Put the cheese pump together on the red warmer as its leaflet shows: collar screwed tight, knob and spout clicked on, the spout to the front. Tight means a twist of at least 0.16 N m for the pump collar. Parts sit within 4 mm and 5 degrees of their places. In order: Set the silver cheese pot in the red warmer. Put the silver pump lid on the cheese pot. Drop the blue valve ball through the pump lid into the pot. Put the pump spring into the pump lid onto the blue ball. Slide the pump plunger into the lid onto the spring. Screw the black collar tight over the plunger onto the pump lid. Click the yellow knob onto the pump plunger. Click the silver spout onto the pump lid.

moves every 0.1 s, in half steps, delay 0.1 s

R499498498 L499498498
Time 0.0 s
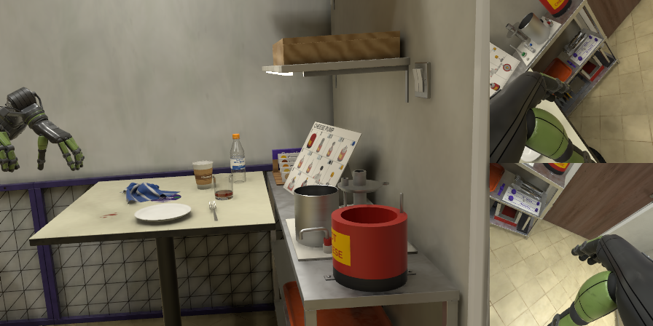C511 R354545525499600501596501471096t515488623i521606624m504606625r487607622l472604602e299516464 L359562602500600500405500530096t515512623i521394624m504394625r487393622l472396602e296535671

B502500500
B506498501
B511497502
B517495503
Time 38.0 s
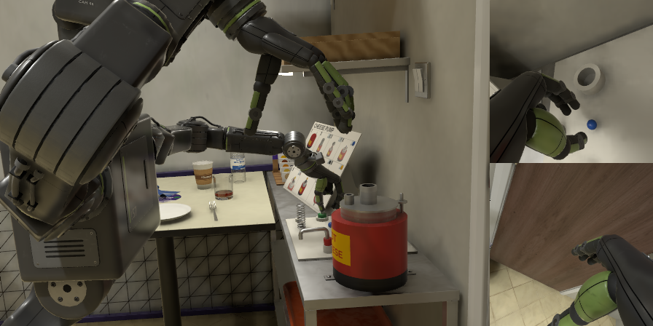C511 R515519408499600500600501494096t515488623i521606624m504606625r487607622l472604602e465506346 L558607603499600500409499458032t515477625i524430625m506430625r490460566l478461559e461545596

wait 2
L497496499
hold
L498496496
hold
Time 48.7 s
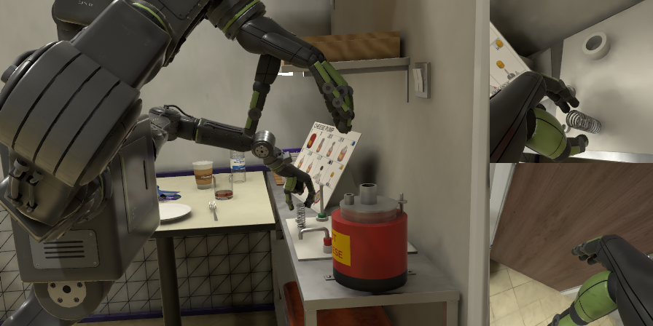C511 R515519408499600500600501494096t515488623i521606624m504606625r487607622l472604602e465506346 L536604606499600500410499457036t515479624i524428625m506427625r490459566l479461560e441535599

L499496498t500496500i500505500m500505500
Lt500496500i500505500m500505500
Lt500496500i500505500m500505500
Lt500496500i500505500m500505500
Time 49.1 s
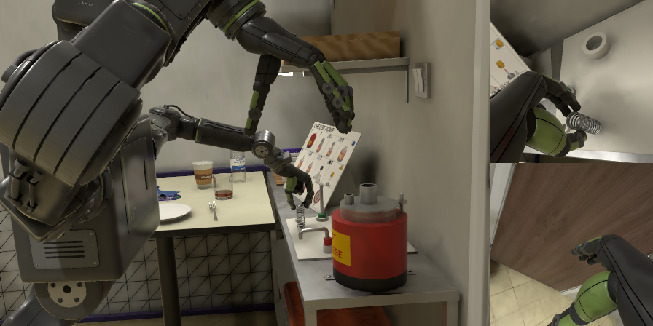C511 R515519408499600500600501494096t515488623i521606624m504606625r487607622l472604602e465506346 L536604606499600500410499457023t515473624i524435625m506434625r490459566l479461560e441535599

Lt500496500i500505500m500505500
Lt500497499i499502499m500502499
Lt501489497i499504499m500504498r500500498l500500498
Lt501481494i498507497m500507496r500500497
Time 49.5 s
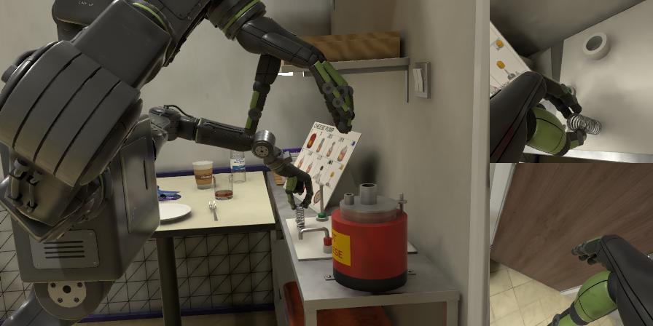C511 R515519408499600500600501494096t515488623i521606624m504606625r487607622l472604602e465506346 L536603606499600500410499457021t515472625i524437625m506436626r490459566l479461559e441535599

Lt501480493i499509497m500509496l501500497
L499494498t501481494i499510497m500510496r500500497
L499480498l501499498
L500464496i498510497r499500497l500500498
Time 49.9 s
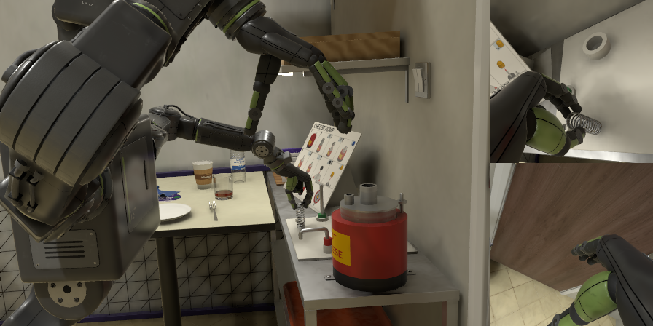C511 R515519408499600500600501494096t515488623i521606624m504606625r487607622l472604602e465506346 L536603606499600500410499457018t516470624i524437625m506436625r491459562l479461556e440535599

L501454490501500497500l500500498
L505448479r500500497l500500498
L512442459502500495500
L519436439503500494500r500499497l500499498
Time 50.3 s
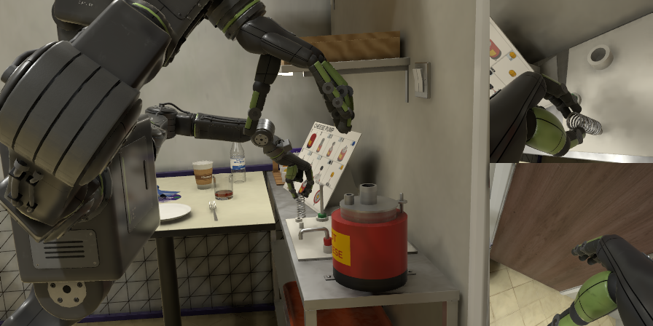C511 R515519408499600500600501494096t515488623i521606624m504606625r487607622l472604602e465506346 L538591602502600501410502457018t516470624i524437625m506436625r490459559l479460553e439534599

L523432429505500493500
L523430426504498491500
L523430426504498491500r500499499l500499499
L522430424502500492500
